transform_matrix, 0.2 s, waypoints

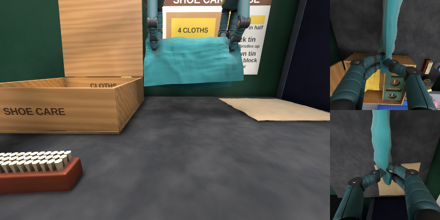R 549 -166 178, 0 -1 -100, 100 -1 0, 0, tips 0 -5 140, 12 5 144, -12 7 144. L 554 27 181, 0 0 -100, -100 0 0, 0, tips 0 3 141, 12 -7 145, -12 -7 145. Base. Head 0 17. Camera 182 0 125, 96 0 -29, 0 -100 0
right matrix: 0.005 1.000 -0.004 0.549 1.000 -0.005 -0.008 -0.166 -0.008 -0.004 -1.000 0.178; gripper: 0.000; thumb: 0.000 -0.005 0.140; index: 0.012 0.005 0.144; middle: -0.012 0.007 0.144
left matrix: 0.002 -1.000 0.002 0.554 -1.000 -0.002 0.001 0.027 -0.001 -0.002 -1.000 0.181; gripper: 0.000; thumb: 0.000 0.003 0.141; index: 0.012 -0.007 0.145; middle: -0.012 -0.007 0.145
base: 0.000 0.000 0.000
head: 0.000 0.299

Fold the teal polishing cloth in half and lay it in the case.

right matrix: 0.005 1.000 -0.008 0.521 1.000 -0.005 -0.008 -0.159 -0.008 -0.008 -1.000 0.192; thumb: 0.000 0.013 0.129; index: 0.012 -0.015 0.133; middle: -0.012 -0.011 0.134
left matrix: 0.002 -1.000 -0.003 0.525 -1.000 -0.002 0.002 0.034 -0.002 0.003 -1.000 0.195; thumb: 0.000 -0.017 0.129; index: 0.012 0.013 0.134; middle: -0.012 0.013 0.134
head: 0.002 0.297
